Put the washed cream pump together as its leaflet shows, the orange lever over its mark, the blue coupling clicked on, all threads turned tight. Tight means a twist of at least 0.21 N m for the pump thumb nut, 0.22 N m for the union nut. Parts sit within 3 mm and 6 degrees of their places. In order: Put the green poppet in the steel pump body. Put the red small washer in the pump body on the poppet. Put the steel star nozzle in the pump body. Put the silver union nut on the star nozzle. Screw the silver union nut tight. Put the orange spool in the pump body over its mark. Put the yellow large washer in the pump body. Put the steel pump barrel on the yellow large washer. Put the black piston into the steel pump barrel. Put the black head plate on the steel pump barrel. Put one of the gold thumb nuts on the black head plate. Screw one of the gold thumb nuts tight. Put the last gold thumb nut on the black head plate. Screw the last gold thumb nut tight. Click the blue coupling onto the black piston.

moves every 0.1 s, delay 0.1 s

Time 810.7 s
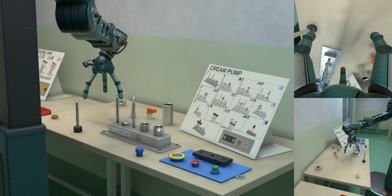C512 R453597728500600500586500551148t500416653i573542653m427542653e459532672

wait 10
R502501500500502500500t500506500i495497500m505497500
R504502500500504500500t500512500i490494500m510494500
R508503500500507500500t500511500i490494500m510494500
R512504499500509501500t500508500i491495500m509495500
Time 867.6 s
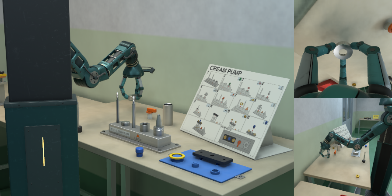C512 R484612786501600501463501407046t500469652i527516652m472516652e437579722

R522489451499505501500
R521489451499505500500
R520489451499505500500
R518490451500506500500
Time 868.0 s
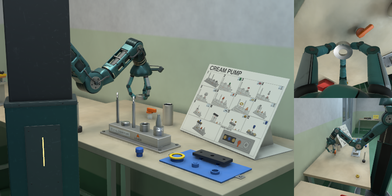C512 R493607765500600500457500410046t500469652i527516652m472516652e441582713

R517491451500506500500
R516490450499506500500
R515490449499506501500
R514491449499506501500
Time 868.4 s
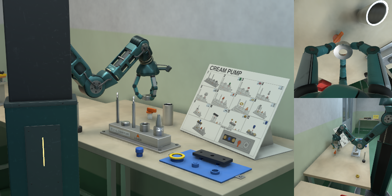C512 R501603744501600500449501414046t500469652i527516652m472516652e444584703

R513492448499507500500
R512492448500507500500
R510492448500507500500
R509491448500507500500
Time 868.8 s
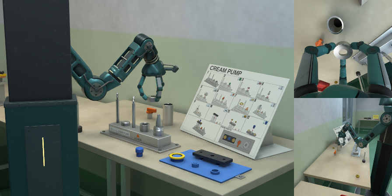C512 R506600722500600500441500419046t500469652i527516652m472516652e447584693

R508491448499507500500
R507492448499508500500
R505492448499508500500
R504493447500508500500
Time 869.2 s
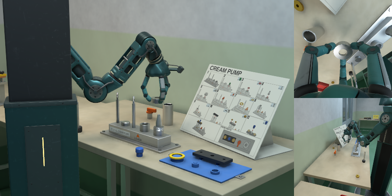C512 R510596700500600500433500426046t500469652i527516652m472516652e450584683

R502493447500508500500m513491495
R501494448500508500500i487491494m513491495
R500494451499508500500m512491495
R499496455499507500500i487491495m512491495
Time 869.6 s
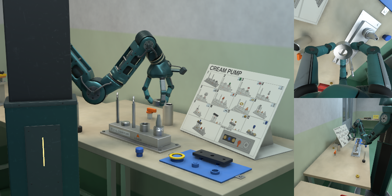C512 R511594678501600501424501435046t500469652i527516652m472516652e451583672

R497498461499506500500i487491495m512491495
R497500469500505500500i487491495m512491495
R497502476500504500500i487491495m512491495
R498504483500503501500i487491495m512491495
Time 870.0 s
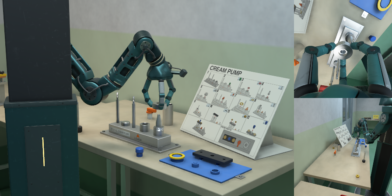C512 R510593661501600500419501442046t500469652i527516652m472516652e450582664

R499505491499502501500i487491495m512491495
R500504497499501500500i487491495m512491495
Ri487491495m512491495
Ri487491495m512491495
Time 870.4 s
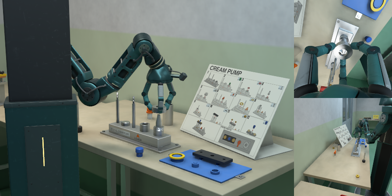C512 R510595656500600500417500444046t500469652i527516652m472516652e449582662

R500499500i487491495m512491495
Ri487491495m512491495
Ri487491495m512491495
Ri487491495m512491495
Ri487491495m512491495
Ri488491495m512491495
R499500499i488491495m512491495
R499502497i488491495m512491495
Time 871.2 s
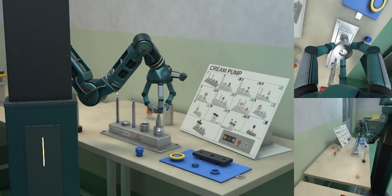C512 R510595656500600500417500444046t500469652i527516652m472516652e449582662

R499504496501500500500i488491495m512491495
R500506498i488491495m512490495
R500509499i488491495m512490495
R500513500i488491495m512490495
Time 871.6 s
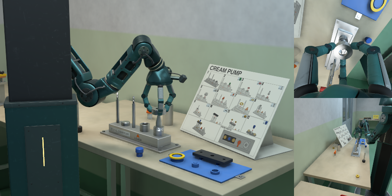C512 R510597655500600501417500444046t500469652i527516652m472516652e448583662

R500516500i488491495m512490495
R499518500i488491495m512490495
R499518500i488491495m512490495
R500518500i488491495m512490495
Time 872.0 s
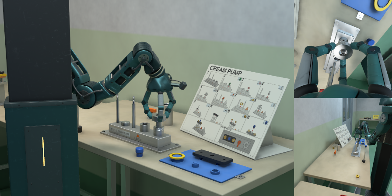C512 R510603655500600501417500444046t500469652i527516652m472516652e445585663

R500515500i488491495m512490495
R500509500i488490495m512490495
R500504500i488490495m512490495
R500501500i488490495m512490495
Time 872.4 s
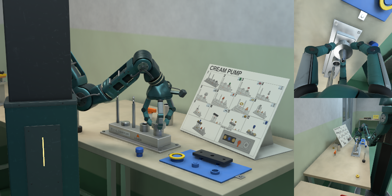C512 R510610655500600501417500444046t500469652i527516652m472516652e442587664

Ri488490495m512490495
Ri488490495m512490495
Ri488490495m512490495
R501500500t500506499i494495498m506495498
Rt500501500i499500500m501500500
Rt500499500i501500500m499500500
Rt500498500i501501500m499501500
Rt500498500i502501500m499501500
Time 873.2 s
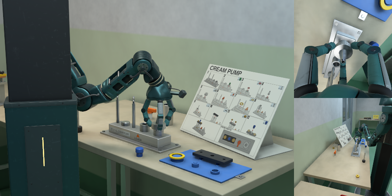C512 R510610655500600501417500444050t500467653i529517652m470517653e442587664

Rt500497500i502501500m498501500
Rt500492500i507504500m493504500
Rt500487500i511507500m488507500
Rt500483500i515508500m486508500
hold
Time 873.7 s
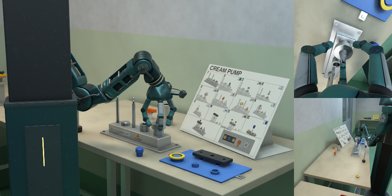C512 R510610655500600501417500444066t500459653i535520653m464521653e442587664

hold
hold
R501500500500498500500
R504500500500495500500
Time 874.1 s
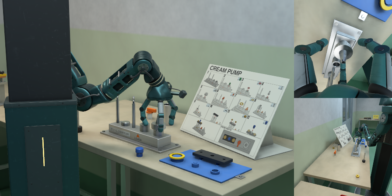C512 R510610655500600501417500444089t500447653i546526652m454526653e442587664

R506500499500492500500
R506500499500491500500
R507500499500491500500
R507500499500491500500
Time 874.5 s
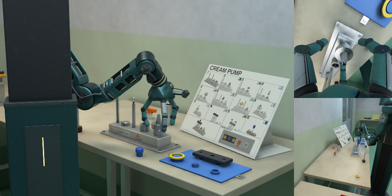C512 R512610655500600500423500436090t500447653i546527652m454527653e445586663

R507500499500490500500
R507500499500490499500
R506500499500491500500
R507499499500491500500
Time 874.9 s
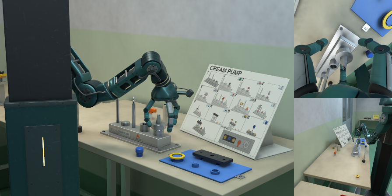C512 R515610655500600500433500426091t500447653i546527652m452527653e448583662

R508499502500493500500m503498500
R510500509m506497500
R512500513500499499500m509495500
R515500514m511493500
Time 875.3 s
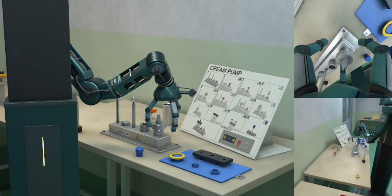C512 R517610656499600500440500420096t500447653i546527652m446531652e451581661

R518499511m514492500
R519500506m515491500
R518499500m515491499
R516500494m513493499
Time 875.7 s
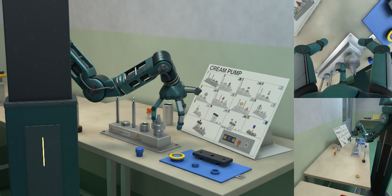C512 R523610662500600500440500420093t500447653i546527652m450529652e455578663

R512499491m505497500
R508500488m497502501
R505500486m494503501
R501501483m492504501
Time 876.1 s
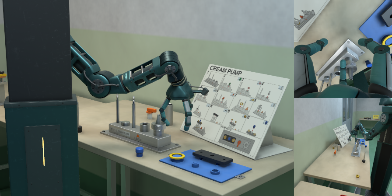C512 R529610658500600501440501420084t500446653i546527652m462522652e458574662

R496501481m491505501
R490502480m489506501
R485502482m487507500
R482503486m485509500
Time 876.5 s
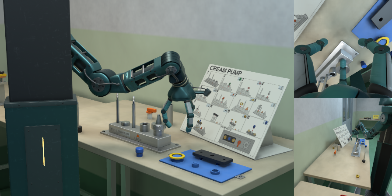C512 R529610651501600500440501420083t500446653i546527652m463521652e459572658

R481503492m483510500
R480503497m482510500
R481503503m484509500
R484502507m489507499
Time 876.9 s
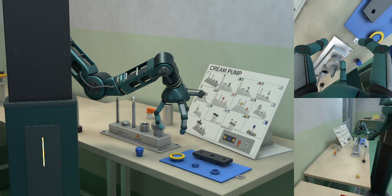C512 R523610646500600500440501420090t500446653i546527652m454527653e455575656

R487500510m496503499
R491500511m505497500
R495500513m509495501
R498500515m509495501
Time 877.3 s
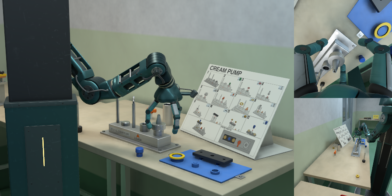C512 R517610650501600500440501420097t500447653i546527652m445532652e451580658

R502500517m508495500
R507500518m509495500
R512499517m510494500
R516499514m512493500
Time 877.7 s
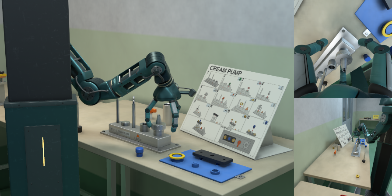C512 R517610656500600500440500420095t500447653i546527652m447531652e451581661

R519499510m513493500
R519499505m514492500
R518499499m514492499
R516499494m511493499
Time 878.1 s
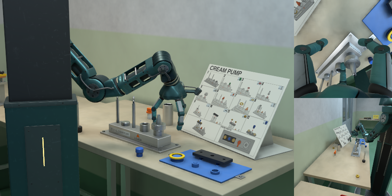C512 R523610662500600500440500420091t500447653i546527652m452528653e454578664

R513499490
R509500488m500500501
R505500485m496502501
R501500483m493504501
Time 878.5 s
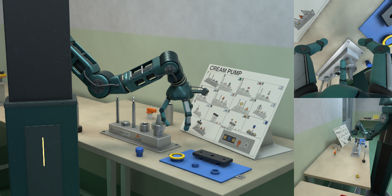C512 R529610658500600500440500420083t500446653i546527652m463522652e458574662

R496501481m491505501
R491501481m489506501
R487502482m487508500
R483502486m485509500
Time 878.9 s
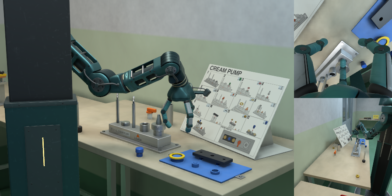C512 R529610651500600500440501420082t500446653i546527652m464521652e459573658

R481503491m483510500
R480503497m483510500
R482502503m483510500
R484501507m488507499
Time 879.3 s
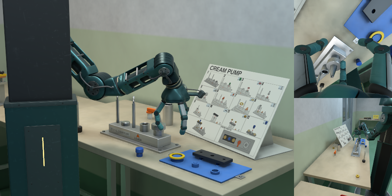C512 R523610646500600500440501420089t500446653i546527652m455526652e455575656

R487500509
R491500512m502499500
R495501514m509495501
R498500515m510494501
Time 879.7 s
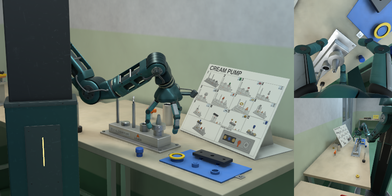C512 R517610650501600500440501420098t500447653i546527652m444533652e451580658

R502500516
R507500518m509495500
R512500517m510494500
R516499514m512493500
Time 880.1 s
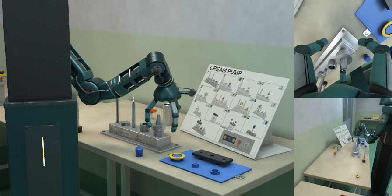C512 R517610656500600500440500420095t500447653i546527652m447531652e451581661

R518499510m513492500
R519499505m515492500
R518499499m514492499
R516499494m511493499
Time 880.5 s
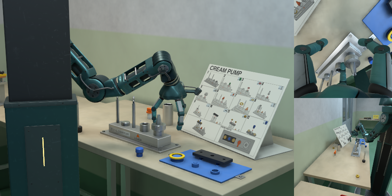C512 R523610662500600500440500420091t500447653i546527652m452528653e454578664

R513499490
R509500488m499500500
R505500486m496503501
R501500484m493504501
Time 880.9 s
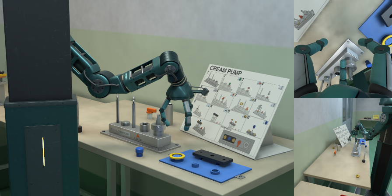C512 R529610658500600500440500420083t500446653i546527652m463522652e458574662

R499500485m491505501
Rm489506501
Rm488507501
Rm487508500
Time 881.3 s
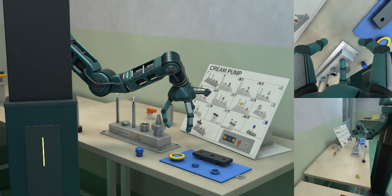C512 R530610653500600500440501420084t500446653i546527652m461522652e459572659

R496502500m486508500
R494502496m485509500
R490502490m484509499
R485502486m482510499
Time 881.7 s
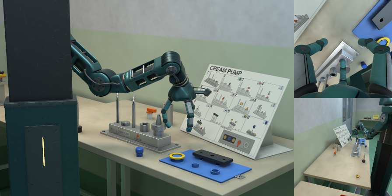C512 R530610653501600500440501420085t500446653i546527652m460523652e459572659

R482503487m481511499
R480503491m479512499
R479503497m480512499
R481502504m483510498
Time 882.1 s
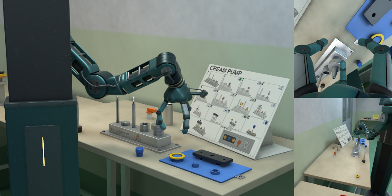C512 R525610646501600500440500420089t500446653i546527652m455526652e456574656

R484501508
R488500508m504497501
R491500510m512493502
R495500512m513492502
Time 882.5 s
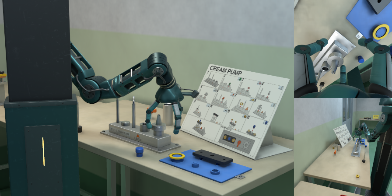C512 R518610649501600500440501420100t500447653i546527652m440535651e452579657

R498500515
R503500518m507496500
R508500520m508495500
R512500518m510494500
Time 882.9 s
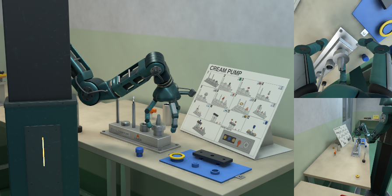C512 R517610654500600500440500420095t500447653i546527652m447530653e450581661

R516500514m512493500
R518499509m513492500
R519499504m514492499
R518499499m514492499
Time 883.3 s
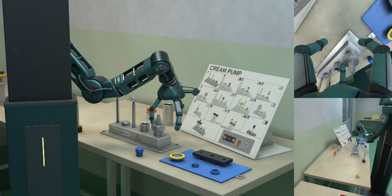C512 R521610661500600500440500420094t500446653i546527652m449530652e453579663

R516499494m512493499
R513499491
R509500488m497502501
R505500486m492504501
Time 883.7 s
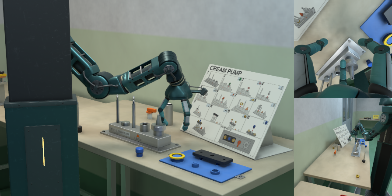C512 R528610659500600500440500420083t500446653i546527652m462522652e458575662

R501500484m492505501
R497500482m491505500
R491502481m490506500
R487502483m489507500
